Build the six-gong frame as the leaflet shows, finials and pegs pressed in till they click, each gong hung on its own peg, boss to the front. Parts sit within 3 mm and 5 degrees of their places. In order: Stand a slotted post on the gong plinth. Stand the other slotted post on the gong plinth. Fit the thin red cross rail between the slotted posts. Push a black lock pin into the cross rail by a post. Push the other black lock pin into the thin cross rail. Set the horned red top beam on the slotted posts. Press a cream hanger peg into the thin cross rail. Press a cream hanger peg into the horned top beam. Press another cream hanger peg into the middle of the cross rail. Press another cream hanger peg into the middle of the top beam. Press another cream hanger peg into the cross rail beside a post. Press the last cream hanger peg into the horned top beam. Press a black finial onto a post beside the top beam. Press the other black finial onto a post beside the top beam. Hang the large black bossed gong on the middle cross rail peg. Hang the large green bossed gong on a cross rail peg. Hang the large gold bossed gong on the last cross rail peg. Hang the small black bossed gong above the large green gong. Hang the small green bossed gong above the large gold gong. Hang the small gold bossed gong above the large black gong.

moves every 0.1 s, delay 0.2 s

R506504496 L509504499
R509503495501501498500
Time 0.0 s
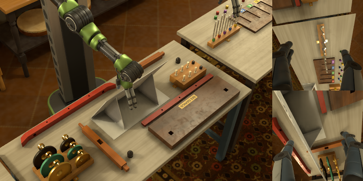C546 R486840566500600500550500413126t500425645i512574647m488574647e437755603 L630813715500600500450500587126t500575645i512426647m488426647e557744707

R508505500504502497500
R515504505507505494500
R515504506507505494500
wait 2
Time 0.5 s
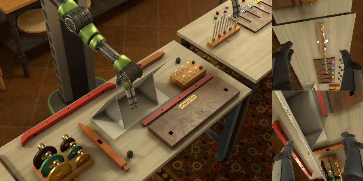C546 R488840568504600504548501412126t500425645i512574647m488574647e436756603 L630813715501600500450501587126t500575645i512426647m488426647e557744707

hold
hold
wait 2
R514507505504504496500 L505505497502504501500t500495500i500505500m500505500
R524510516509509492500 L501507492504509502500t500488500i500512500m500512500
R537509528515516485500 L492510481508519503500t500488500i500512500m500512500
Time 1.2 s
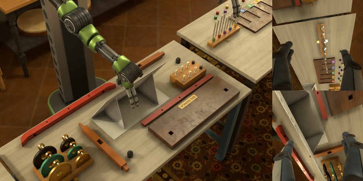C546 R489840569507600506545502411126t500425645i512574647m488574647e435757603 L630813715501600500450501587126t500575645i512426647m488426647e557744707

R545504534520522480500 L482512470513527504500t500489500i500511500m500511500
R543493528521525475500 L472514460517533505500t500489500i500511500m500511500
R533481514520526472500 L464515455520535505500t500489500i500511500m500511500
R507471490515527471500 L459517453522536505500t500489500i500511500m500511500
R482465469510527472500 L455520455523537505500t500489500i500511500m500511500
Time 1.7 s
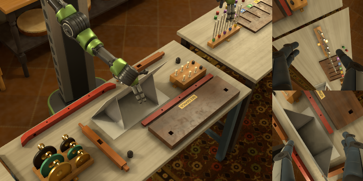C546 R503839580532592522524514404126t500425645i512574647m488574647e431766606 L624816706498599514478486597097t500558646i512444647m488444647e549762700

R459462457505526474500 L451523458524536506500t500489500i500511500m500511500
R445462457502525476500 L447525462525536507500t500489500i500511500m500511500
R434464465501524479500 L443529466525535508500t500489500i500512500m500512500
R427467477501523482500 L439532471525535509500i500507500m500507500
R421472492502522485500 L435535476525535511500t500493499i500506499m500506499
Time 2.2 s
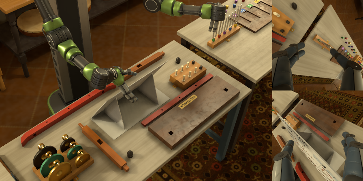C546 R494825568568572513496521402126t500425645i512574647m488574647e409789612 L605823690505590543526458587065t500541646i512460647m488460647e526786689

R419477506503521487500 L431536481524534512500t500497500i500503500m500503500
R420480520505520489500 L428538486523533513500t500494499i500505499m500505499
R423481531506519490500 L426539490522532514500t500484496i500513498m500513498
R428479541507518491500 L425540494520531515500t500496500i500503500m500503500
R434477547507516492500 L425540496518530515500t500503501i500499501m500499501
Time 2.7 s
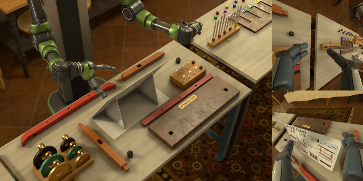C546 R463814567581558493473527408126t500425645i512574647m488574647e385805629 L578835682518574565567443548047t500532645i512468646m488468646e496803691

R447476545506514493500 L426539498516530516500t500508502
R461479539505511494500 L426539499515529516500
R477486526 L425539499513529517500
R488493514 L425539498512529517500
L425539496510529518500
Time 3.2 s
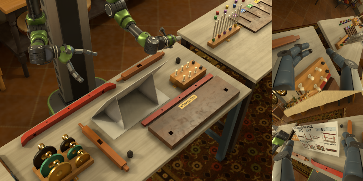C546 R440805582584550480458538417126t500425645i512574647m488574647e372811657 L549850681532563571588453502045t500532645i512470647m488470647e472810708

L425538494509529518500
L426538489507530519500
L428538485505530520500
L434537479504530521500
L443536476503529520500
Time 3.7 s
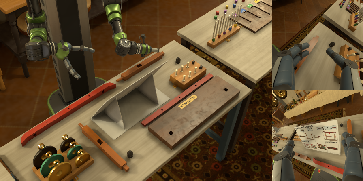C546 R438803585584549479457539418126t500425645i512574647m488574647e371811661 L519864677546563563588476460046t500532645i512469647m488469647e464810728

L459534476502527518500
L474532480501523515500
L489527489500515511500
R502501500 L499522497500508507500
L504514501
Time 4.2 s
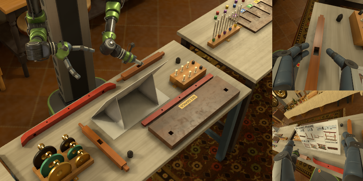C546 R438803585584549479457539418126t500425645i512574647m488574647e371811661 L501876669551572547570497429046t500532645i512469647m488469647e469809735

L504509501
L503505500
hold
hold
hold
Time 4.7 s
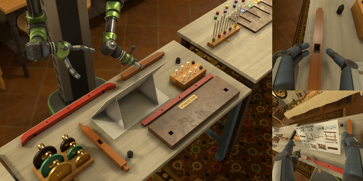C546 R438803585584549479457539418126t500425645i512574647m488574647e371811662 L501881669550574545567500426046t500532645i512469647m488469647e469808736

hold
L502502499
R503503499 L503503499
L503504498
hold
R503502499
hold
L502502500
hold
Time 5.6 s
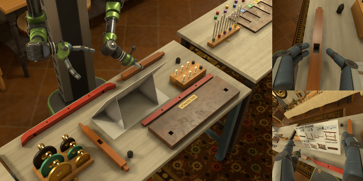C546 R438804585584549479457539418126t500425645i512574647m488574647e371811661 L501881669550574545567500426046t500532645i512469647m488469647e468808735

hold
R498496504502502503500 L503503501
R495490509504504506500 L504506504500501501500
R494489510504504507500 L506511507
R497492508 L509516510
L512519511
L514520511t500498500i500503500m500503500
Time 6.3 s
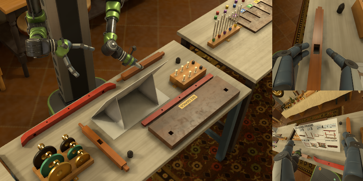C546 R436801587582554478453539421126t500425645i512574647m488574647e371811663 L502882670550574545567500426046t500532645i512469647m488469647e468808736

L512516508t500489500i500511500m500511500
Lt500495499i500504499m500504499
Lt500499500i500502500m500502500
Lt500495500i500501500m500501500
Lt500496500i500500501m500500501
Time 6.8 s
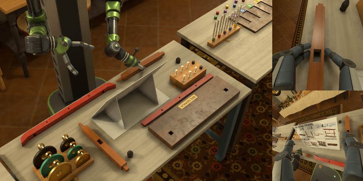C546 R436800588580556478452539422126t500425645i512574647m488574647e371811663 L506888674550574545567500426033t500525645i512475647m488475647e467808737

Li500501500m500501500
Lt500495498i500505498m500505498
Lt500485495i500513496m500513496
Lt500476490i500520493m500520493
Lt500475489i500520493m500520493
L501498499t500475489i500521493m500521493
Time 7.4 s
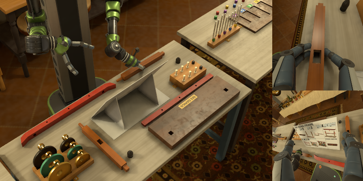C546 R436800588580556478452539422126t500425645i512574647m488574647e371811663 L506889674550574545567500425029t500523645i512476646m488476646e467808737

L501492499
L502484499t500476490
L502477499
L502473499
L501471499
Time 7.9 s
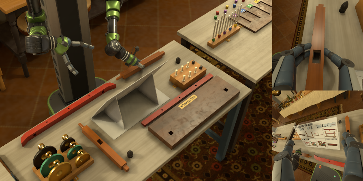C546 R436800588580556478452539422126t500425645i512574647m488574647e371811663 L506886674550574545567500425028t500521644i512477646m488477646e467808738

L499468499499502501500
L495464499498504502500
L483460496496509504500
L469459494494514506500
L454461491491519508500
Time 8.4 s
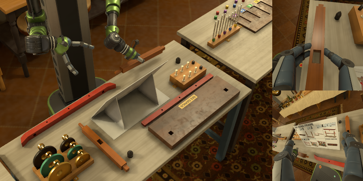C546 R436800588580556478452539422126t500425645i512574647m488574647e371811663 L505873673550576542565500424028t500522644i512477646m488477646e467806744

L444464490489522509500
L445469490490520509500
L453473491493515507500
L469482493496509505500
L484490496
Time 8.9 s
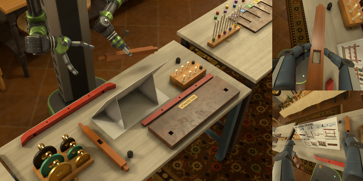C546 R436800588580555478452539422126t500425645i512574647m488574647e371811663 L488859670550584521546495411028t500521644i512477646m488477646e480801754

L494497498
L499500499500501501500
L501501499
hold
hold
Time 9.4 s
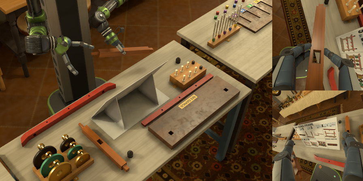C546 R436800588580556478452539422126t500425645i512574647m488574647e371811663 L479854668548586514539493408028t500521644i512477646m488477646e486801753

B504503503
B512510509
B523518517
B532526524
B540533530
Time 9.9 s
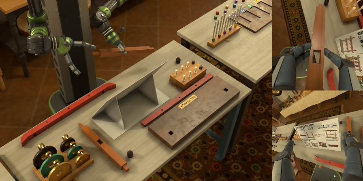C546 R438800588581555479453539421126t500425645i512574647m488574647e374811662 L481854668548586514540493408028t500521644i512477646m488477646e488801753

B545538534
B552542540
B551543539
B548541537
B544537534
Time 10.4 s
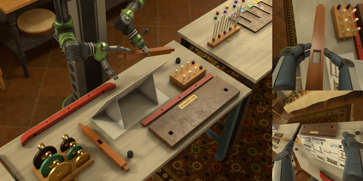C546 R486801582582556490463539416126t500425645i512574647m488574647e404811650 L517855667545587521551494414028t500521644i512477646m488477646e509801752

B539533531
B533528525
B525520519
B515512511
hold
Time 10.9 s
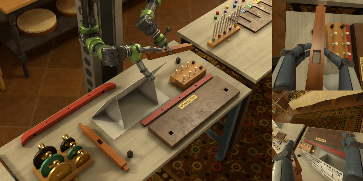C546 R524800582583556499472539412126t500425645i512574647m488574647e438811641 L546854671543587525560494420028t500521644i512477646m488477646e531801753

hold
L496499500500500499500
hold
hold
hold
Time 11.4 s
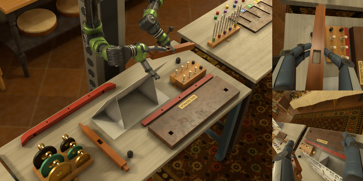C546 R526800583583555500474539412126t500425645i512574647m488574647e444811640 L548854671543586526561493421028t500521644i512477646m488477646e535801754

hold
hold
hold
L499492489498500504500
L501482476496499510500
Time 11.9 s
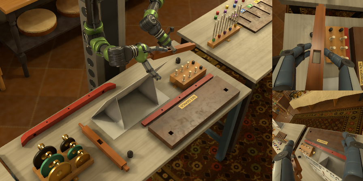C546 R528800582583556500473539412126t500425645i512574647m488574647e444811640 L549854671543587526561494421028t500521644i512477646m488477646e535801754

L504466460493498519500
L508452448491497526500
L511446439489496530500
L515447433488496532500
L516453428487496531500
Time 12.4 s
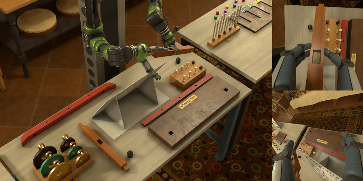C546 R528800582583556500473539412126t500425645i512574647m488574647e444811640 L549844659523595521564501423028t500521644i512477646m488477646e526804748

L517461424486496529500
L515469420486495527500
L512476418485495525500
L509483417485494522500
L505488416484494519500
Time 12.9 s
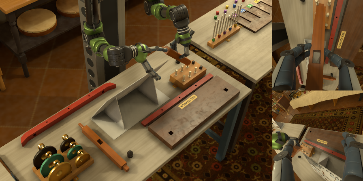C546 R528800582583556500473539412126t500425645i512574647m488574647e444811640 L554828629482598504565515426028t500522644i512477646m488477646e524811716

L502492416484494517500
L498495415484495515500
L494499415483495513500
L490501415483496511500
L486504416482496509500
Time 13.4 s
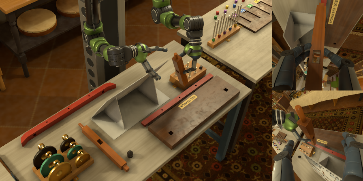C546 R527800582583556500473539412126t500425646i512574647m488574647e444811640 L556824595459589482567516427028t500521644i512476647m488476647e534808692

L482506417481497507500
L479510422481497506500t500478491i500522492m500522492
L477514429481498506500
L479520443483498506500
L482524458486499505500
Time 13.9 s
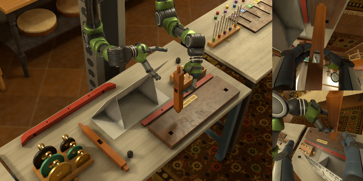C546 R527800582583556500473539412126t500425646i512574647m488574647e444811640 L551825565451579463568508427028t500521644i512476647m488476647e538803677

L488524475490499504500
L493522489
L496516497
L498510501
hold
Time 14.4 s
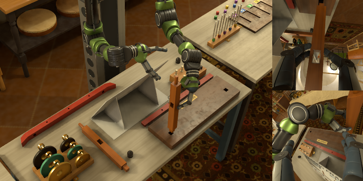C546 R527800582583556500473539412126t500425646i512574647m488574647e444811640 L546833548446568450568500427028t500521644i512476647m488476647e538800671

hold
hold
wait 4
L498499502
L498499503
hold
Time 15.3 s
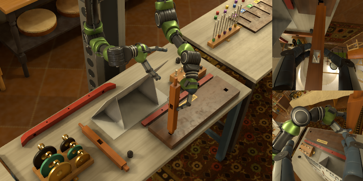C546 R527800582583556500474539412126t500425646i512574647m488574647e444811640 L545835547446567449569500427028t500521644i512476647m488476647e537800671

hold
hold
L500500501500500501500
L502502501501502502500
L504503500501503503500
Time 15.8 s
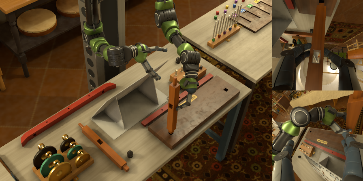C546 R527800582583556500474539412126t500425646i512574647m488574647e444811640 L545835548446567449569500427028t500521644i512476647m488476647e537800672

L505503500501503502500
hold
L502503501
L500505501
L500508501
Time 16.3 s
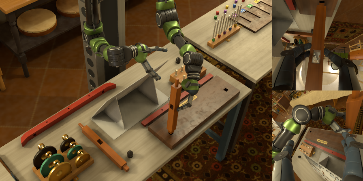C546 R527800582583556500473539412126t500425646i512574647m488574647e444811640 L546836548443566452567502425028t500521644i512477647m488476647e539799670

L500510501
L500513501
L500516502
L500516502
L500515502
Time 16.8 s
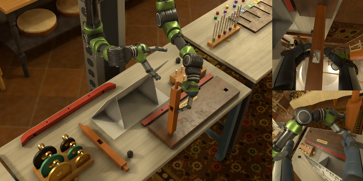C546 R527800582583556500474539412126t500425646i512574647m488574647e444811640 L546840548443567452566503425028t500521644i512477647m488476647e539799670

L500511502
L500506501
hold
hold
hold
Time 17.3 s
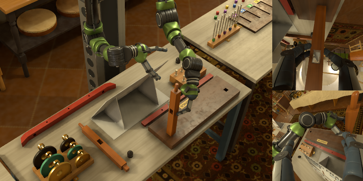C546 R527800582583556500474539412126t500425646i512574647m488574647e444811640 L546844548443567452566502425028t500521644i512477647m488476647e539799670

Lt500489497i500512497m500511497
Lt500501500i500501500m500501500
Lt500501500i500499500m500499500
Lt500502500i500497500m500497500
L500501501t500502500i500496500m500496500
Lt500506500i500494500m500494500
Lt500507501
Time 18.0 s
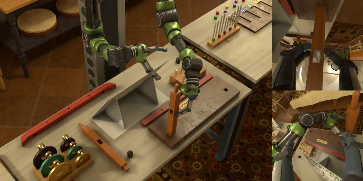C546 R527800582583556500474539412126t500425646i512574647m488574647e444811640 L546844548443567452566502425033t500524645i512475647m488475647e539799670

hold
hold
hold
R495506498500502500500t500508500i500492500m500492500 L502498503t500501500
R487514492500505500500t500512500i500488500m500488500 L505493506
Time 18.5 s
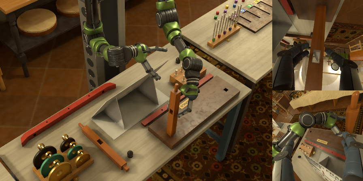C546 R527800582583556500474539412126t500425646i512574647m488574647e444811640 L546845548443566452566502425045t500531646i512469647m488469647e539799670

R477527481502509500500t500511500i500489500m500489500 L511487511
R468537469505514500500t500510499i500490499m500490499 L517480516
R462544457508519501500t500511500i500489500m500489500 L525473520500499500500
R460546449511522501500t500511500i500489500m500489500 L532468522499498500500
R460544443513523502500t500512500i500488500m500488500 L540464523499496500500
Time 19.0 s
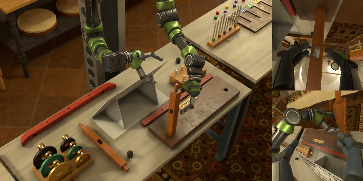C546 R520808575583556493465542416102t500439646i512559647m488559647e444810643 L549840551443567451567502425046t500532646i512469647m488469647e539800672

R460541439515523503500t500511500i500489500m500489500 L549460523498495500500
R461536436517523504500t500511500i500489500m500489500 L556458521498493499500
R461531432518522506500t500511500i500488500m500488500 L561459519498492499500
R461526430518521507500t500512500i500488500m500488500 L563459516498491499500
R459521429517518509500t500502500i500498500m500498500 L565460514497491499500
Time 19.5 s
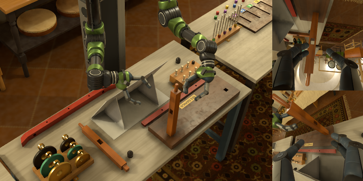C546 R505825552577561481442555440069t500456646i512543647m488543647e446811639 L567825559447566447571501430046t500532646i512469647m488469647e543801677

R455518432514515511500t500512498i500491499m500491499 L566460512497491499500
R449517438508510514500t500502500i500499500m500499500 L567461512497491499500
R443523455500504516500t500512498i500491499m500491499 L566461513498491499500
R438533478490498518500t500500501i500499500m500499500 L566460514498491499500
R438544501482492518500t500508499i500493499m500493499 L561462514498493499500
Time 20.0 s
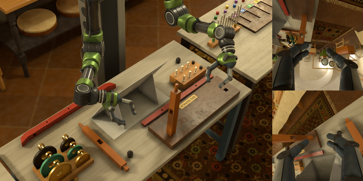C546 R490833527566572479426556464047t500468645i512532646m488532646e445809619 L590811563454564439579498438046t500532646i512469647m488469647e552798676

R441552518478489516500t500497500i500501500m500501500 L552467513498494499500
R447557528477488514500t500497500 L538476510
R452562532477488513500
R457563533478489512500 L510494503
R462563531480490510500
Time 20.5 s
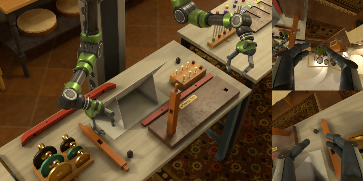C546 R464851526551579465420528446043t500469645i512530646m488530646e442809618 L614796568461563433584495446046t500532646i512469647m488469647e563793673

R469558526483491509500
R477551519487493507500
R486541511491495505500
R496529504
R501519499498499502500
